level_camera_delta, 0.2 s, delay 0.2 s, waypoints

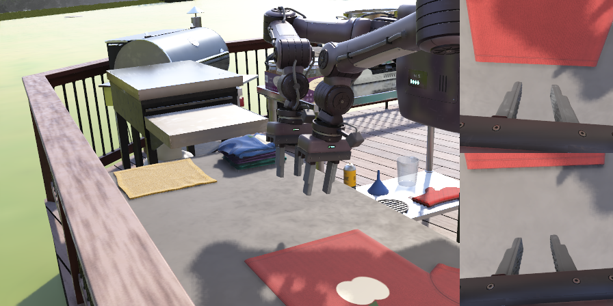R 114 440 1217, -10 98 -15, -90 -15 -41, 38. L 163 438 1089, -18 98 4, -91 -15 -40, 40. Base. Camera 1375, -2 30 95, 100 7 0

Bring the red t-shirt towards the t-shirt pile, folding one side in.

R491503485496499502499 L493501471501500504497 B500501500
